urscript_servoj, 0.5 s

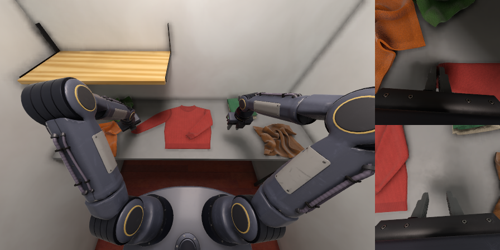R joints -4 19 -5 108 -26 45 14, 462 -252 913, 17 0 -98, -1 -100 0, 36. L joints -9 35 -27 104 -38 24 60, 516 348 836, 29 24 -93, 65 -76 0, 4. Torso joints 462. Base. Head 0 52. Camera 48 0 1468, 61 0 -79, 0 -100 0
servoj([-0.0628, 0.3391, -0.0952, 1.8805, -0.4494, 0.7795, 0.2520]) # right
rq_move(171) # right
servoj([-0.1564, 0.6120, -0.4629, 1.8114, -0.6652, 0.4154, 1.0468]) # left
rq_move(245) # left
set_torso([0.462])
set_base([0.000, 0.000, 0.0000])
set_head([-0.0004, 0.9082])

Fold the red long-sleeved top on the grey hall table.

servoj([-0.0653, 0.3389, -0.0948, 1.8809, -0.4503, 0.7806, 0.2550]) # right
servoj([-0.1452, 0.5842, -0.4206, 1.7986, -0.6594, 0.4769, 0.9736]) # left
rq_move(241) # left
set_base([0.000, 0.000, 0.0001])
set_head([0.0023, 0.9064])
